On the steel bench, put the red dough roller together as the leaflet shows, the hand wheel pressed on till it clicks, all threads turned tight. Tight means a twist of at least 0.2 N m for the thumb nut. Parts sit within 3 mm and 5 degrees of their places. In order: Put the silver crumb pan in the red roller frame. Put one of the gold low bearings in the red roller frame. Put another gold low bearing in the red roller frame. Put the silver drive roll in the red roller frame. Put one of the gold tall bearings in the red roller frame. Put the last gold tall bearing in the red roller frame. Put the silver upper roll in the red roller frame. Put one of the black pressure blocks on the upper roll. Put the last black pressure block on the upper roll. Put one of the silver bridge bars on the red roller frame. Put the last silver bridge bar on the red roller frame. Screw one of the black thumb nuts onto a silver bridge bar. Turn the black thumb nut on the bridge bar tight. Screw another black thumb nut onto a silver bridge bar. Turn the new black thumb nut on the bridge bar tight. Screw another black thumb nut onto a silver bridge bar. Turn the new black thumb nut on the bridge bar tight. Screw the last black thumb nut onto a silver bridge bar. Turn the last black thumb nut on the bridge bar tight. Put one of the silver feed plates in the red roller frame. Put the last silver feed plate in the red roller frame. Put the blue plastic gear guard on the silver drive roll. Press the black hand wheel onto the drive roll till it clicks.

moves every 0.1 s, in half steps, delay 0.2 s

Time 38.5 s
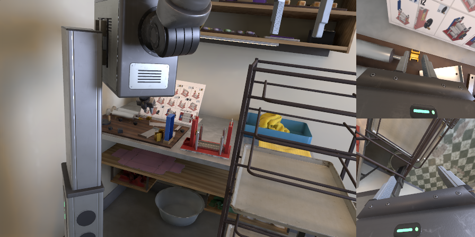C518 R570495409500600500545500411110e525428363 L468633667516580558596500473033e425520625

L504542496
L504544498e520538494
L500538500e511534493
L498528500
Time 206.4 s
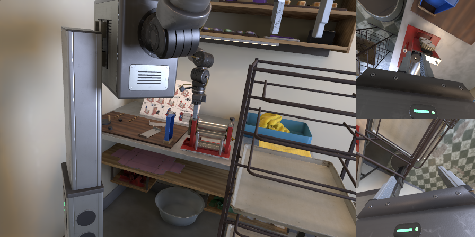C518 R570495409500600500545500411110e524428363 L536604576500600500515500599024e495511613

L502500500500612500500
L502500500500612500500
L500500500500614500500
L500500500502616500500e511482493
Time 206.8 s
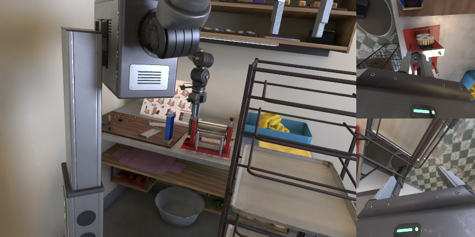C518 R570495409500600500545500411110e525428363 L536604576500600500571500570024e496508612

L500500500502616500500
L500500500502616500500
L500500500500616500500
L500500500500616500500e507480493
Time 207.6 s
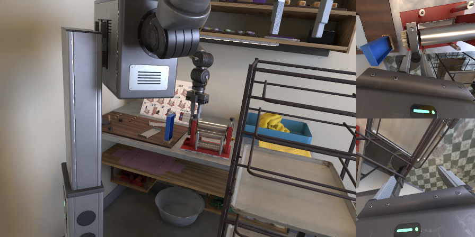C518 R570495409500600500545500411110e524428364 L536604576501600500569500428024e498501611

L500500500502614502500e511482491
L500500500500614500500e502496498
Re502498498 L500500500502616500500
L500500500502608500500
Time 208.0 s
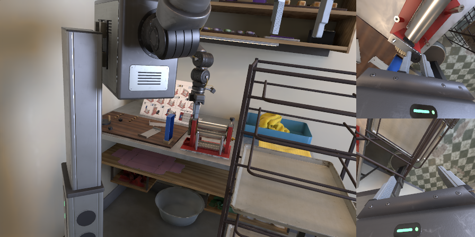C518 R570495409500600500545500411110e524429364 L536605576500600500498500400024e500499610

L500500500502572500500
L500500500502532500500
hold
hold
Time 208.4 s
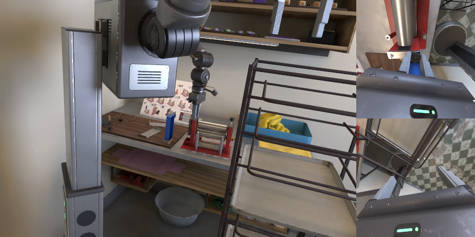C518 R570495409500600500545500411110e525428363 L536605576500600500450500413024e500498609

hold
L500500500500530500500e493514507
L500500500500552500500
L500500500500544500500e493514507
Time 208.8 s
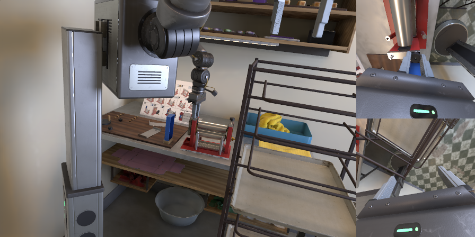C518 R570495409500600500545500411110e525428363 L536605576500600500445500416024e500499609

hold
hold
hold
L500500500500502500510
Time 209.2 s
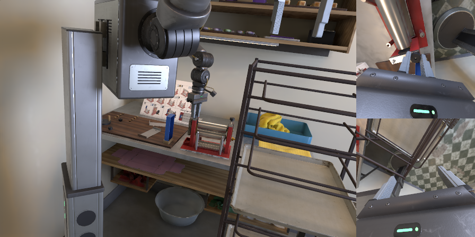C518 R570495409500600500545500411110e524428364 L536605576500600500431500428025e499500610

L500500500500502500508
hold
hold
L498488500
L498468502500498500500
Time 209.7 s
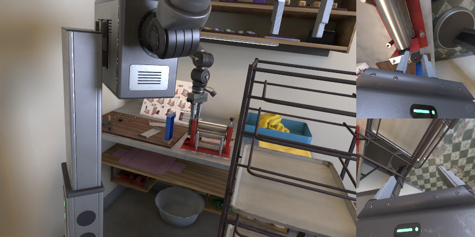C518 R570495409500600500545500411110e524428364 L536604576500600500430500429033e499500610

L483460516500488500500
L457472536500470500500
L427494555500454500505
L412508567500444500500e407502553
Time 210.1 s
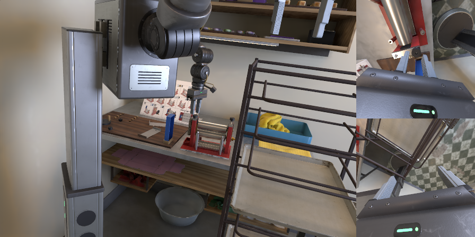C518 R570496409500600500545500411110e524428363 L533599579500600500437500423033e494497613

L404516570500442500500
L402518566500440500500
L399522558500440500500e382528542
L399522554500440500500e373536537
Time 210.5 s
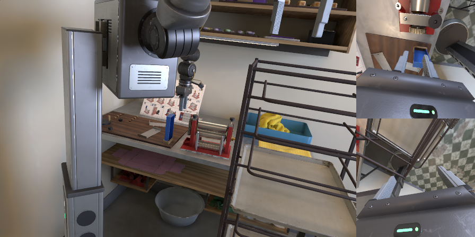C518 R570495410500600500545500411110e525428363 L512602594500600500476500403038e474498623

L396524550500442500500e374530526
L394526547500442500500
L391530541500440500500
L391530535500440500500
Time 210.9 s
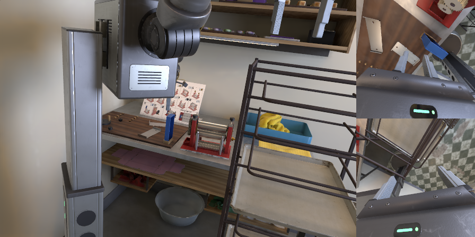C518 R570495409500600500545500411110e525428363 L491607603500600500517500401038e449504628

L390530529500440500500
L390532525500442500500
L388534521500440500500
L389534517500440500500
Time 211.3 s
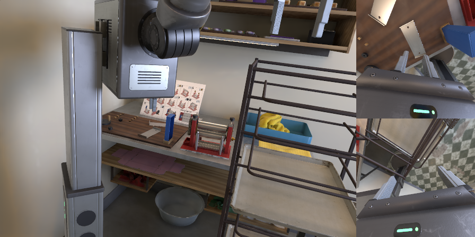C518 R570495409500600500545500411110e525428363 L472612608500600500551500414038e425508627

L389536511500440500500
L390538507500442500500
L390540503500442500500
L389542497500440500500e437486474
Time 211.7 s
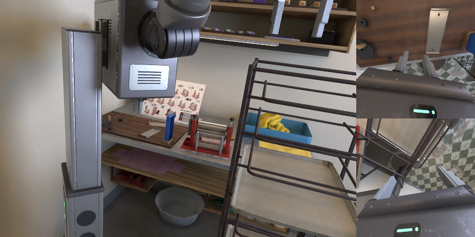C518 R570495409500600500545500411110e525428363 L447620611500600500584500445038e405508621

L395544494500440500500e458484480
L399548490500444500500e475486488
L413548490500450500500e494496499
L431546491500458500500e511506507
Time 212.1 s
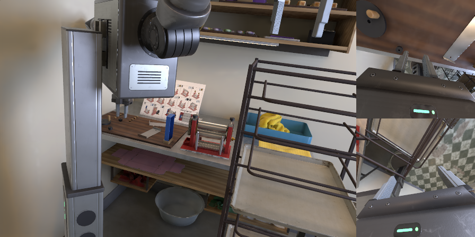C518 R570495409500600500545500411110e525428363 L429628609500600500598500478038e396506616

L455540494500468500500e517512510
L478532496500478500500e519516508
L492520497500488500500
hold
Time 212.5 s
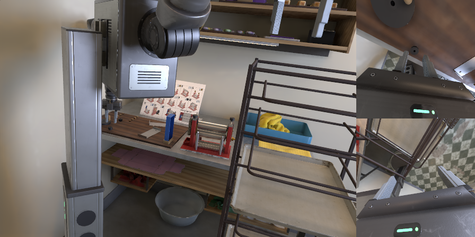C518 R570495409500600500545500411110e525428363 L419637608500600500600500502038e399508618

hold
hold
L500500500
hold
hold
